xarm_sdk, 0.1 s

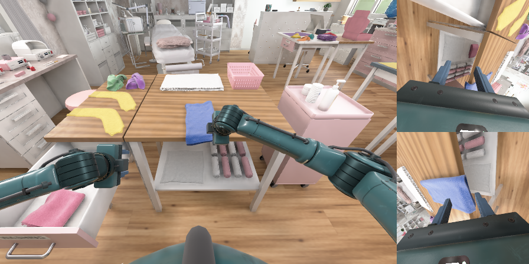R 590 -65 871, 62 9 -78, -78 -1 -62, 55. L 447 244 868, 68 3 -73, 73 0 68, 55. Base. Head 0 40. Camera 114 0 1280, 77 0 -64, 0 -100 0
right.set_servo_cartesian([589.6, -64.7, 871.1, -141.4, 3.6, -86.5])
right.set_gripper_position(428)
left.set_servo_cartesian([446.9, 243.7, 868.3, 136.9, -1.2, 91.3])
left.set_gripper_position(425)
base.move(0.0, 0.0, 0.0)
head.move(0.1, 40.1)

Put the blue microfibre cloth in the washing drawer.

right.set_servo_cartesian([586.5, -71.8, 866.0, -133.9, 3.1, -85.6])
left.set_servo_cartesian([475.0, 210.0, 861.4, 130.4, -0.1, 90.3])
base.move(0.2, 0.0, 0.0)
